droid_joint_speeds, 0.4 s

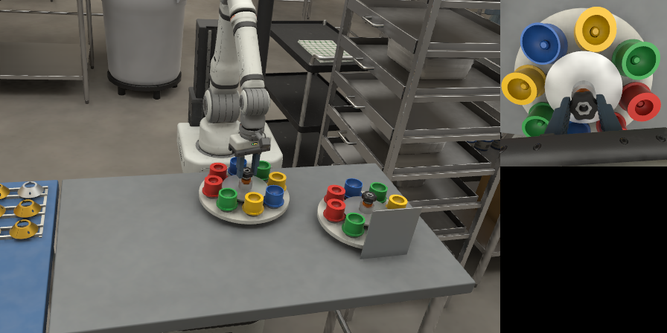R joints -4 1 133 0 46 167, 396 21 105, 0 0 -100, 28 -96 0, 36. Torso joints 470. Base. Camera 1642 -316 912, -82 23 -52, 21 97 10

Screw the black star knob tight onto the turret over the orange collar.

[0.00, 0.00, 0.00, 0.00, 0.00, 0.00, 0.53, 0.000, 0.000, 0.000, 0.000]
